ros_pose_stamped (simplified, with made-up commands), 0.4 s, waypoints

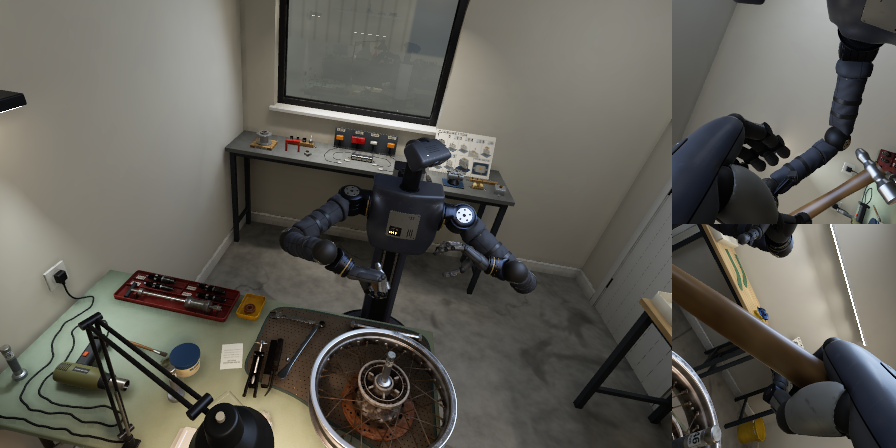R 621 -70 396, 42 47 -78, -22 88 41, 0, tips 35 64 103, 20 40 65, 5 39 65, -10 37 59, -24 37 54. L 414 116 427, 20 -84 -49, 53 52 -67, 57, tips 15 -11 124, 21 -83 126, 4 -83 125, -12 -84 122, -28 -86 109. Base. Camera 1421 -164 1157, -84 -7 -54, -15 98 11
right_pose: {position: {x: 0.6214, y: -0.0705, z: 0.3958}, orientation: {x: -0.059, y: 0.941, z: 0.234, w: 0.237}}
right_gripper: {position: 0.0000}
right_thumb: {thumb_x: 0.0345, thumb_y: 0.0642, thumb_z: 0.1026}
right_index: {index_x: 0.0202, index_y: 0.0401, index_z: 0.0650}
right_middle: {middle_x: 0.0054, middle_y: 0.0391, middle_z: 0.0650}
right_ring: {ring_x: -0.0099, ring_y: 0.0374, ring_z: 0.0592}
right_little: {little_x: -0.0240, little_y: 0.0371, little_z: 0.0541}
left_pose: {position: {x: 0.4140, y: 0.1164, z: 0.4273}, orientation: {x: 0.196, y: 0.842, z: -0.449, w: 0.226}}
left_gripper: {position: 0.0573}
left_thumb: {thumb_x: 0.0151, thumb_y: -0.0106, thumb_z: 0.1244}
left_index: {index_x: 0.0209, index_y: -0.0829, index_z: 0.1257}
left_middle: {middle_x: 0.0040, middle_y: -0.0830, middle_z: 0.1252}
left_ring: {ring_x: -0.0125, ring_y: -0.0838, ring_z: 0.1216}
left_little: {little_x: -0.0276, little_y: -0.0855, little_z: 0.1089}
base: {forward: 0.0000, left: 0.0000, turn_left: 0.000}

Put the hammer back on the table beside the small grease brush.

right_pose: {position: {x: 0.6200, y: -0.0720, z: 0.3969}, orientation: {x: -0.055, y: 0.944, z: 0.235, w: 0.225}}
right_thumb: {thumb_x: 0.0352, thumb_y: 0.0654, thumb_z: 0.1013}
right_index: {index_x: 0.0202, index_y: 0.0469, index_z: 0.0567}
right_middle: {middle_x: 0.0052, middle_y: 0.0470, middle_z: 0.0596}
right_ring: {ring_x: -0.0102, ring_y: 0.0441, ring_z: 0.0535}
right_little: {little_x: -0.0210, little_y: 0.0382, little_z: 0.0542}
left_pose: {position: {x: 0.4115, y: 0.0454, z: 0.4162}, orientation: {x: 0.197, y: 0.841, z: -0.452, w: 0.224}}
left_gripper: {position: 0.0575}
left_thumb: {thumb_x: 0.0151, thumb_y: -0.0111, thumb_z: 0.1245}
left_index: {index_x: 0.0210, index_y: -0.0830, index_z: 0.1257}
left_middle: {middle_x: 0.0041, middle_y: -0.0834, middle_z: 0.1252}
left_ring: {ring_x: -0.0125, ring_y: -0.0836, ring_z: 0.1216}
